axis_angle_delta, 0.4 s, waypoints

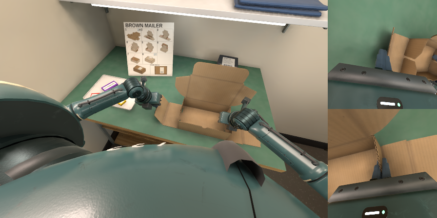R 530 -111 18, 52 6 -85, 13 -99 1, 2. L 456 227 43, 41 -25 -88, 14 -94 33, 0. Base. Head 24 53. Camera 92 31 569, 55 24 -80, 41 -91 0

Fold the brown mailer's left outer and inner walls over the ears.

right position: -0.4 0.4 -2.0; rotation: 0.00 0.89 0.45 1.3; gripper: 0.0
left position: 0.1 -2.2 -2.3; rotation: -0.58 0.75 -0.33 0.8
base: 0.0 0.0 -0.1
